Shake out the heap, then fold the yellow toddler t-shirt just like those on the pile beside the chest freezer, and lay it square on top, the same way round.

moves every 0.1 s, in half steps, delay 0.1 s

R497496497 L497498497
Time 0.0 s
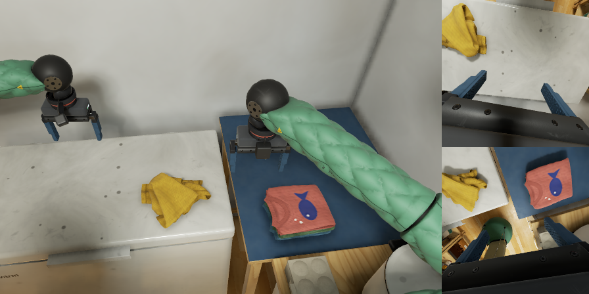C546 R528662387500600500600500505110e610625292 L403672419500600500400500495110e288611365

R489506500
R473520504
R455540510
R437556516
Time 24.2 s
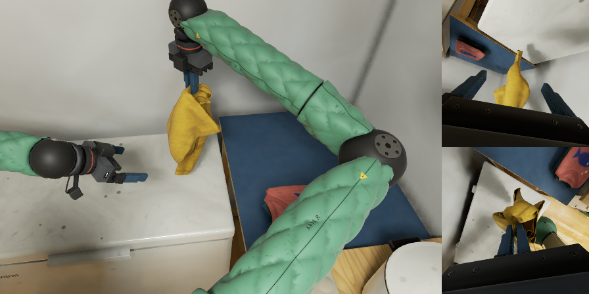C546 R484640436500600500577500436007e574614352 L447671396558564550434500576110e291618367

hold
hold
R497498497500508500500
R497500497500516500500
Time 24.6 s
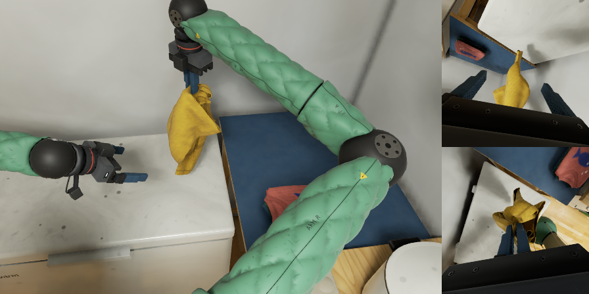C546 R484640436500600500576500435007e574614352 L447671396558564550434500576110e291618367

R497502497500524500500
R497502497500530500500
R497502497500534500500
R497504497500536500500
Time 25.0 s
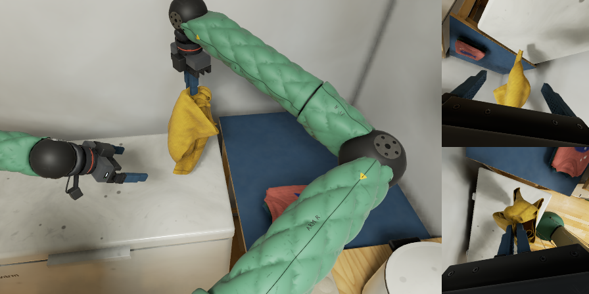C546 R484641436500600500559500419007e574615352 L447671396558564550434500576110e291618367

R497504497500534500500
R497504497500534500500
R497504497500534500500
R499504499501534499500
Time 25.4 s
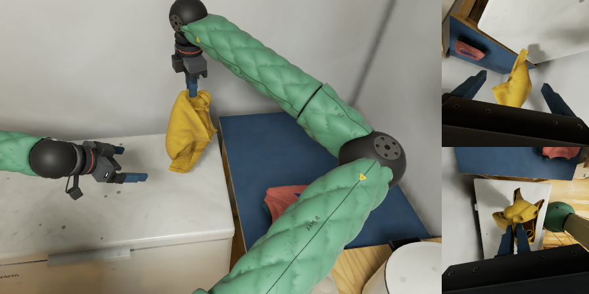C546 R484643436500600499537499407007e574615352 L447671396558564550434500576110e291618367

R499502499501534499500
R497502497500534500500
R497504497501536501500e493498507
R497504497501534501500
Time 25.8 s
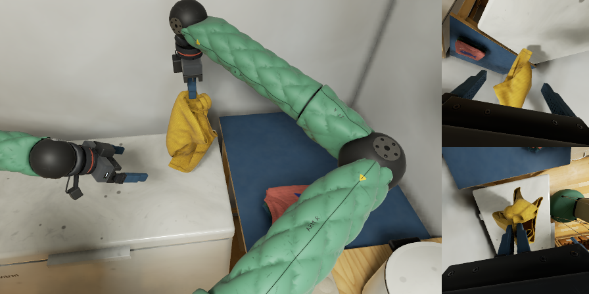C546 R484645436500600500511500401007e575615351 L447671396558564550434500576110e291618367

R497502497500534500500
R497504497500534500500
R497504497500534500500
R497504497500534500500
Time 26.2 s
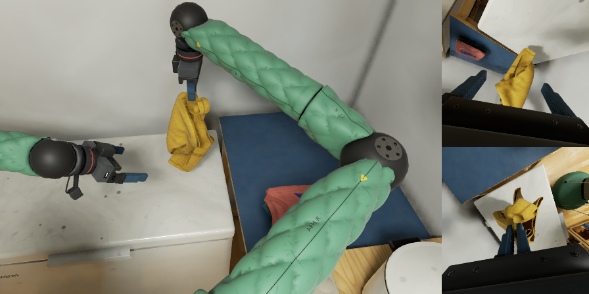C546 R484646436500600500485500401007e575615351 L447671396558564550434500576110e291618367

R497502497500526500500
R497500497501520499500
R497498497
R497496497500504500500
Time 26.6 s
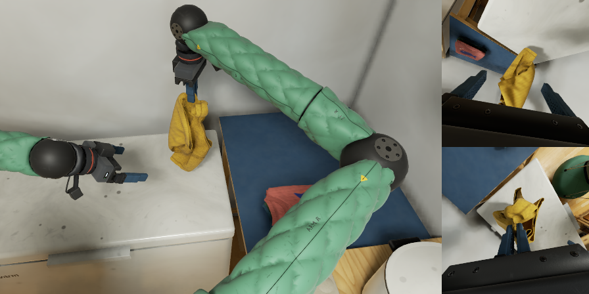C546 R484647436500600500471500404007e575616351 L447671396558564550434500576110e291618367

hold
hold
hold
hold
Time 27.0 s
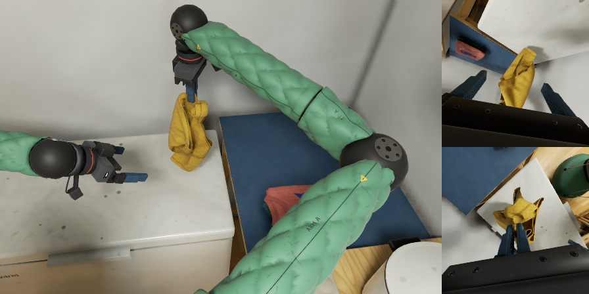C546 R484647436500600500471500404007e575616351 L447671396558564550434500576110e291618367

R499496499
hold
hold
hold
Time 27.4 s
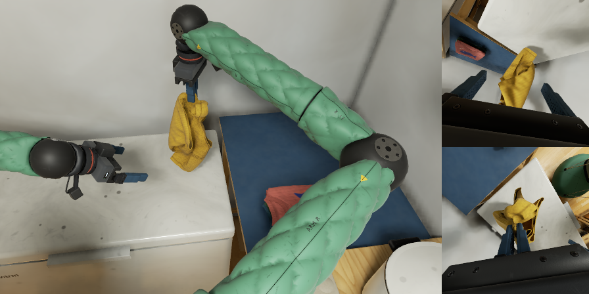C546 R484647436500600500471500404007e575616351 L447671396558564550434500576110e291618367

hold
hold
hold
hold
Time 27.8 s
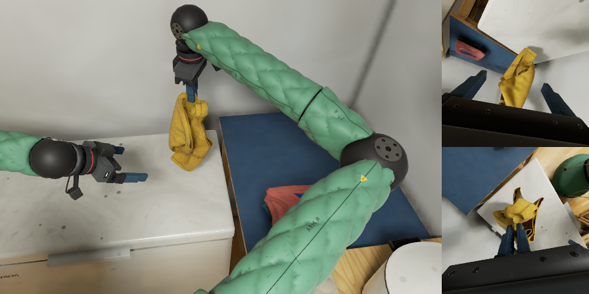C546 R484647436500600500471500404007e575616351 L447671396558564550434500576110e291618367

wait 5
R497496497500506500500 L497496500492490491460
R497496497500512500500 L500494503481478483500
R497498497500518500500 L500492506469464474500
R497496497501522499500 L500490508461456465500
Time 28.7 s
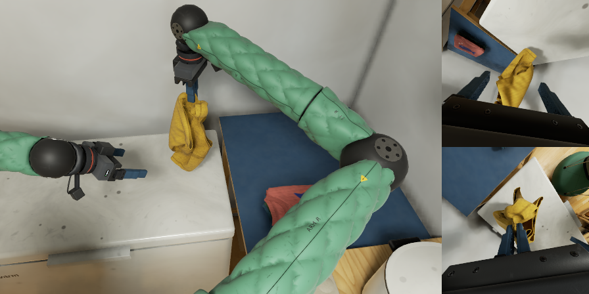C546 R484647436500600500465500406007e575616351 L447670397558564550427514567076e290625367

R500496497501524499500 L500490511460454461500
R497496497500524500500 L500488511458452460500
R497496497500524500500 L500488511458450460500
R497496497500524500500 L500490511458452460500e509566495
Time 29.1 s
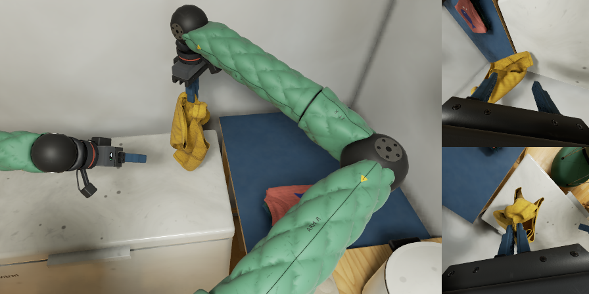C546 R485647436500600500451500413007e575616351 L448668400558563551419548533070e290637366

R499496496500524500500 L501490510458454460500e510566493
R499496496500524500500 L501488510458454460500
R497496497500524500500 L501490510458452460500
R497496497501524499500 L500490511458454460500
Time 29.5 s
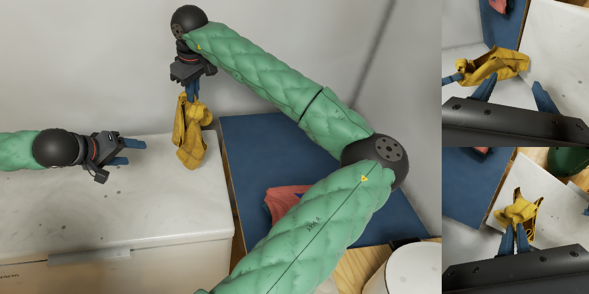C546 R485647436500600500434500424007e575616351 L448666403559562552438576480070e293655364

R497496497501526499500 L500490511457454458500
R497496497500526500500 L500488511457454458500
R497496497500524500500 L503488511457452458500
R497496497500524500500 L501488513457452458500
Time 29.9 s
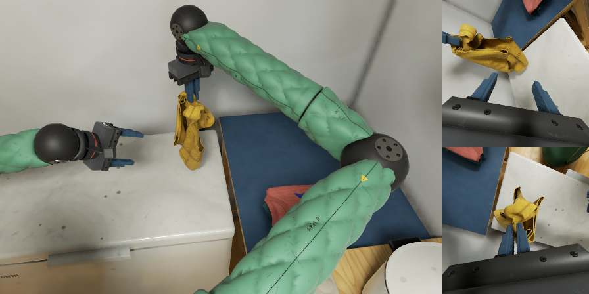C546 R485647436500600500421500438007e575616351 L448665406559561553478576439070e298671362

R497496497500524500500e490496510 L500490511458456460500
R497496497500524500500 L501490510457456458500
R497494497501524499500 L501488510457454458500e537562487
R497496497500524500500 L500488511457454458500e541560485
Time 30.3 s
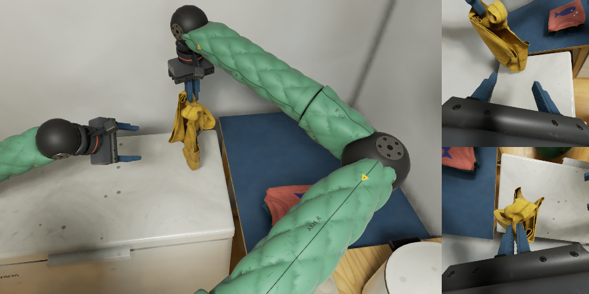C546 R485647436500600500412500453007e575614351 L449663409560559554523551417070e305685359

R497496497500524500500 L500488511457454458500
R499498496500524500500 L500490511458456460500
R499496496500520500500 L500490508468466467500
R497496497500514500500 L499492504478476477500
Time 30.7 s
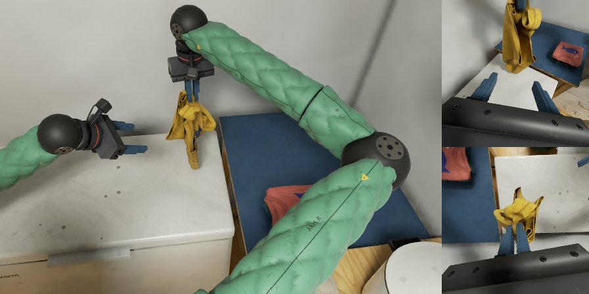C546 R485647436500600500405500469007e576614351 L449661412560558555561511422070e314697355

L499494501488486487500
hold
hold
L499496496500500500500
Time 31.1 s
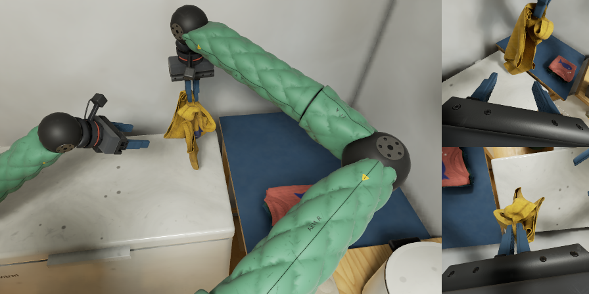C546 R484647436500600500404500473007e575614351 L449661413560558556568500427070e317700354

hold
hold
hold
hold
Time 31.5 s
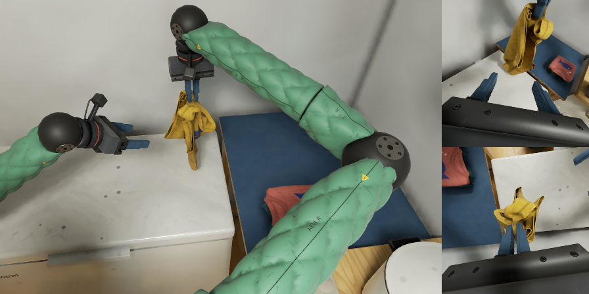C546 R485647436500600500404500473007e575614351 L449661413560558556568500427070e317700354

hold
hold
hold
hold
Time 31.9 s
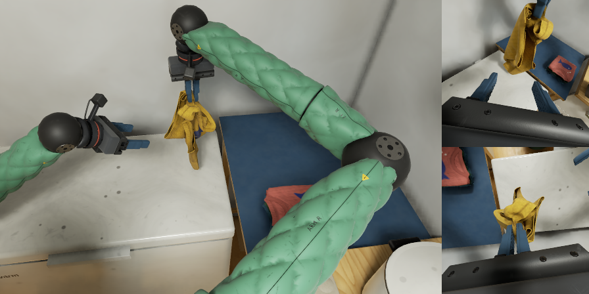C546 R484647436500600500404500473007e575614351 L449661413560558556568500427070e317700354

hold
L525514517500500500490
L554530536
R500498497500502500500 L567536544
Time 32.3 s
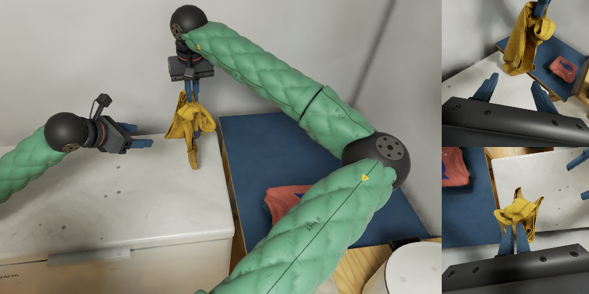C546 R484647436500600500404500473007e575614351 L455664417560558555568500427060e322700356

L564536544501500499496
R497496497 L553534541
L540532533
L528526526
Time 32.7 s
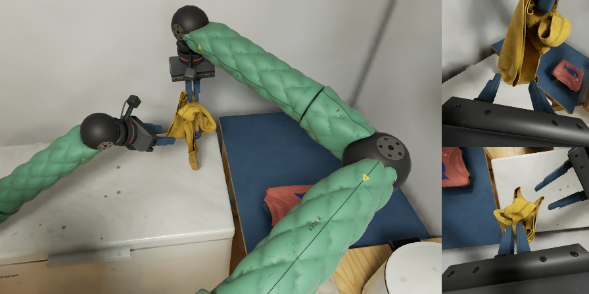C546 R485647436500600500403500474007e575614351 L468673427560557555568500427056e332702357

L519518517
L510508507
hold
hold
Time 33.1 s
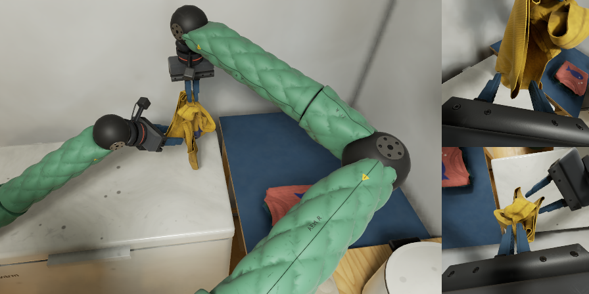C546 R485647436500600500403500474007e575614351 L471676429560557556568500427056e334703357

hold
L497496497
hold
hold
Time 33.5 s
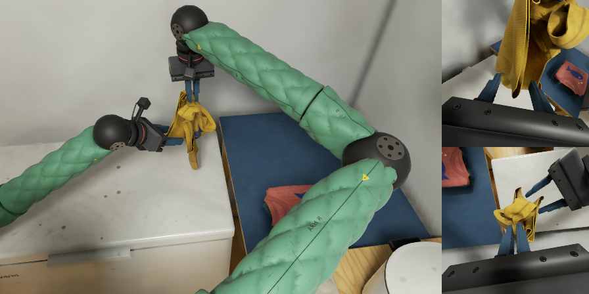C546 R485647436500600500403500474007e575614351 L471676429560557556568500427056e334703357

hold
hold
hold
hold
hold
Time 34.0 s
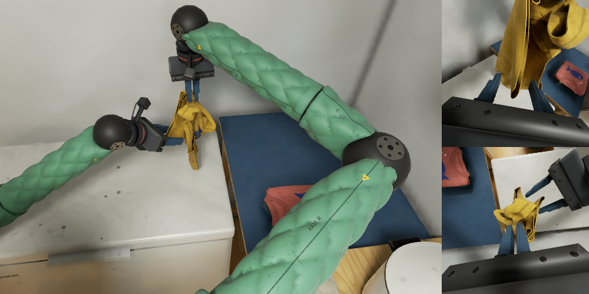C546 R485647436500600500403500474007e575614351 L471676429560557556568500427056e334703357

hold
L497496497500500500460
L496496499500498500460
L496496499500498500460
L497496497500500500467
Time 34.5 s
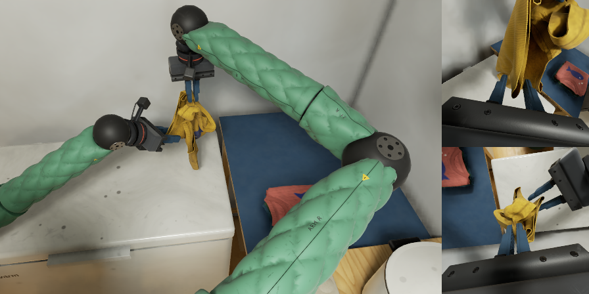C546 R485647436500600500403500474007e575614351 L470676429560557556569500427016e334703357

hold
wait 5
L499496499
hold
hold
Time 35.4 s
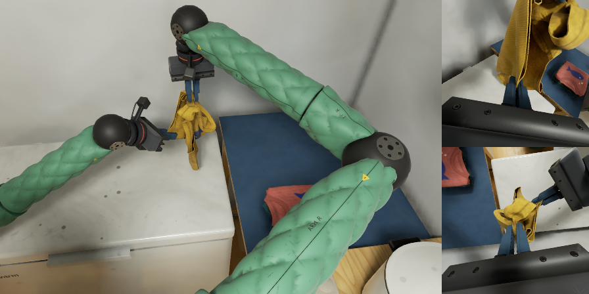C546 R485647436500600500403500474007e575614351 L470675430560557556568500427003e334703357

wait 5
R497496497501500499540
R497496497501500499540
R497496497500500500540
R497496497500500500540
R497496497500500500526
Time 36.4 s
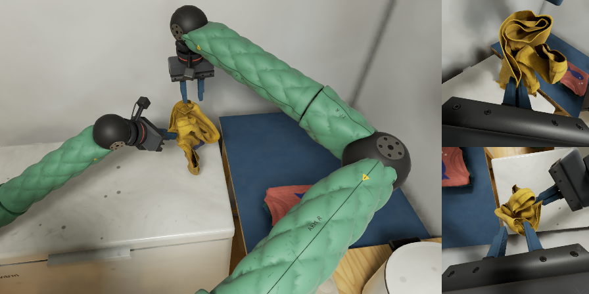C546 R485647436500600500404500474051e575614351 L470675430560557556568500427003e334703357

L500496497
hold
hold
hold
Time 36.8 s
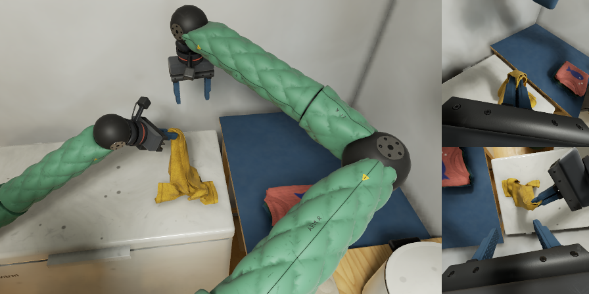C546 R485647436500600500404500474070e575614351 L471675430560557556568500427003e334703358

hold
R500494492504496504500 L489484494500504503500
R503490483508490509500 L476472490497508506500
R506484475515482513500 L466458485497510508500
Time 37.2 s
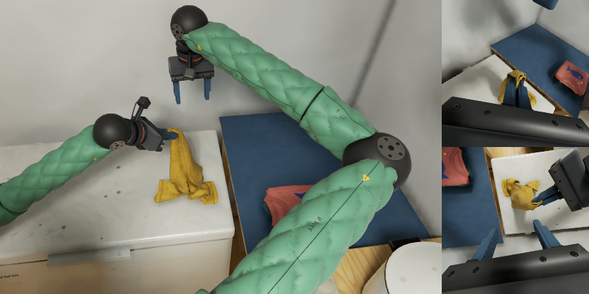C546 R485647435498600502404498472070e578615348 L469674429560558555567501426003e332700359

R509480469519476517500 L455446482496514510500
R511480465519476520500 L454440481494516511500
R509480466519476520500 L452442482494516511500
R508480468519476520500 L452444482494516511500
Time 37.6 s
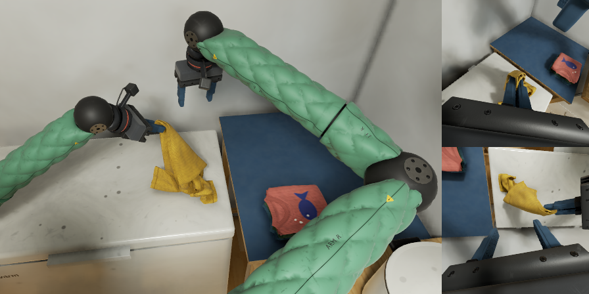C546 R487644430485598513410492457070e586617339 L462664426561564547560502420003e326693362

R508480468519476520500 L452442482494516511500
R509480466521476522500 L451442484496516513500
R509480463521476522500 L454442481494518511500
R509478463522474520500 L451440481494518511500
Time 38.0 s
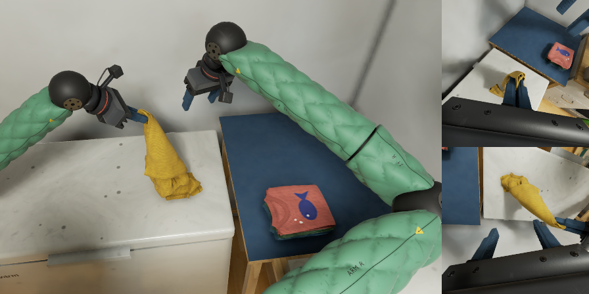C546 R490640422465590524423486438070e598622321 L450651422559572536548504413003e318679367

R508478465521474519500 L451442481494516511500
R508478465519476520500 L451442481494516511500
R509478463519476520500 L452442482494516511500
R508478462519476520500 L458442482496516513500e497458514
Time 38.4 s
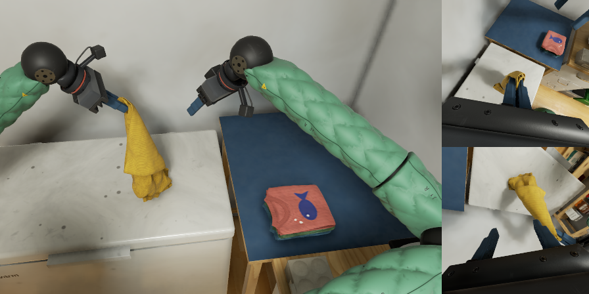C546 R492636416449581529436487424070e603624311 L441640418557577527538503408003e313670369

R508476462519476520500 L466442482496516513500
R509476463521474522500 L481442483494516511500
R511476462521474522500 L492442483496516510500
R511478459519476520500 L497444483496516510500e517442520
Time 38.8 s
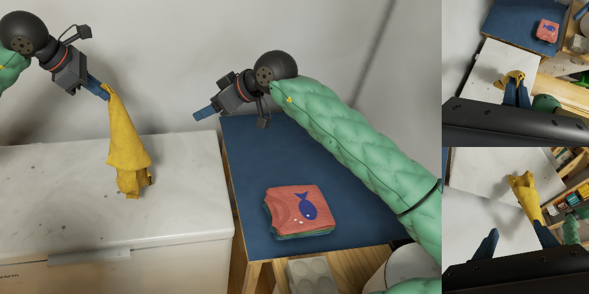C546 R495631407430565528456491411070e610626293 L434627415552584516525502403003e313657373

R509478461518476519500 L497444483494516511500e504420518
R506480469517480514500 L495452486496514510500e500426514
R503486477513486510500 L493466490497510506500e496448507
R499492487506492506500 L494482494e501472504
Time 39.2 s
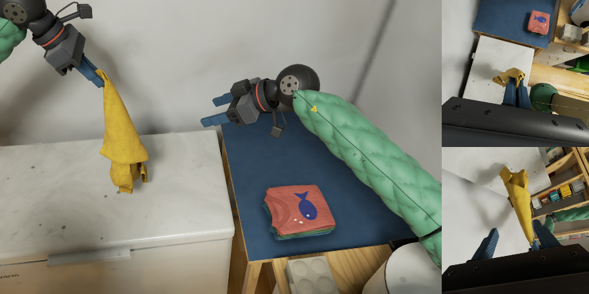C546 R498628400418552524471499404070e612625284 L434616412547588507515501401003e312641376

Le506490503
hold
hold
R499496496
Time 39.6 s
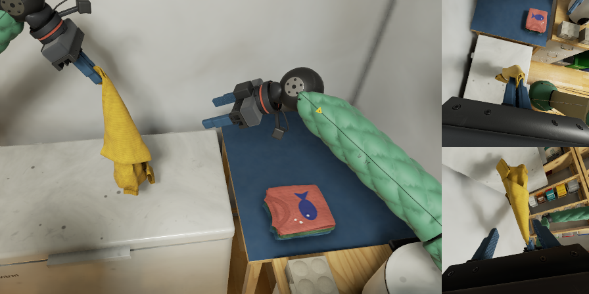C546 R497627399417550523474500404070e612625284 L434615412547588506514500401003e311640376

hold
hold
hold
hold
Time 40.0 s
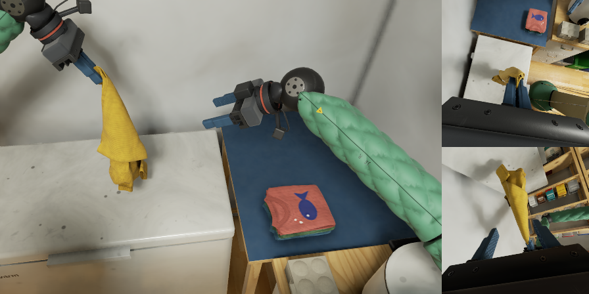C546 R498627399417550523474500404070e612625283 L434615411547588507514500401003e311640376

hold
hold
hold
hold
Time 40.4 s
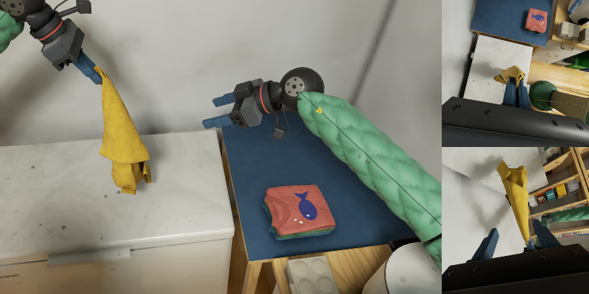C546 R498627399417550523474500404070e612625283 L434615412547588507514500401003e311640376

hold
hold
hold
hold
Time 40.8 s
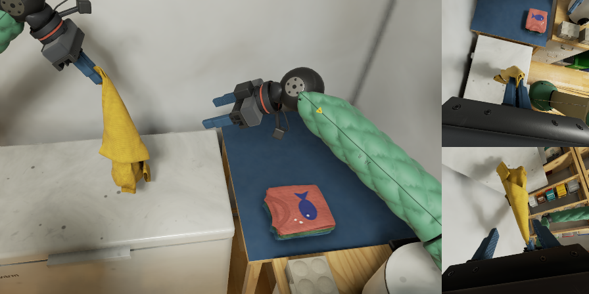C546 R498627399417550523474500404070e612625283 L434615412547588507514500401003e311640376

hold
hold
hold
hold
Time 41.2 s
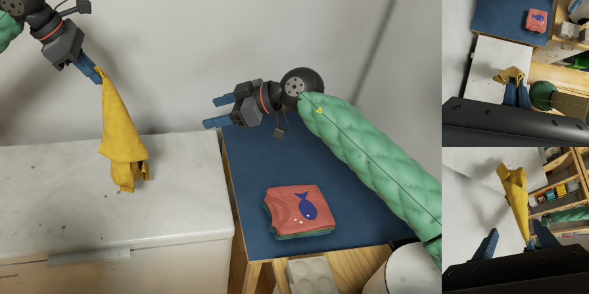C546 R498627399417550523474500404070e612625283 L434615412547588507514500401003e311640376

hold
hold
hold
L499496496492486500500
